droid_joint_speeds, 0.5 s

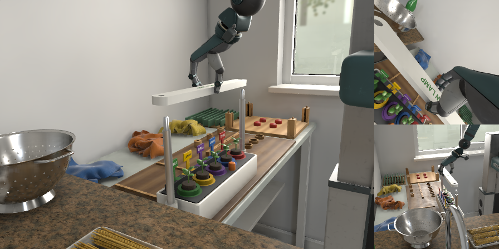R joints 102 17 137 -13 -17, -30 -436 312, -18 -2 -98, 2 -100 2, 34, tips 16 23 124, 21 71 125, 4 71 125. Torso joints 824. Base. Camera 655 -33 427, -79 -55 -26, -56 83 -4

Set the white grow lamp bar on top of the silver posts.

[-0.01, -0.01, 0.08, -0.07, 0.01, 0.80, 0.000, 0.000, 0.000, 0.000, 0.000, 0.000, 0.000, 0.000, 0.000, 0.000, 0.000, 0.000, 0.000]
